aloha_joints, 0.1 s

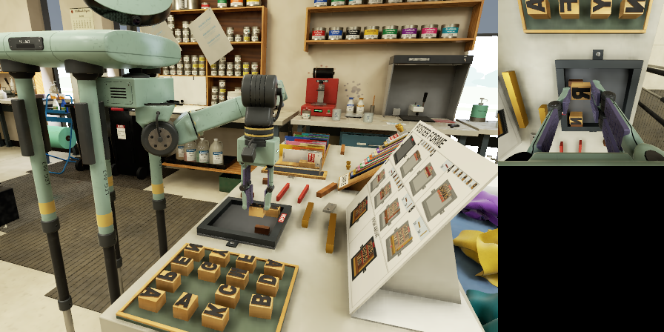R joints -35 107 76 114 69 94 7, 606 -187 83, 1 -1 -100, -100 0 -1, 33. Torso joints 619. Base. Camera 787 -818 365, -29 91 -29, 95 31 2
[-0.603, 1.875, 1.334, 1.995, 1.201, 1.644, 0.130, 0.28, 0.619, 0.000, 0.000, 0.000]

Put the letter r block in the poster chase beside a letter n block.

[-0.747, 1.845, 1.314, 2.041, 1.211, 1.667, 0.227, 0.23, 0.619, 0.000, 0.000, 0.000]
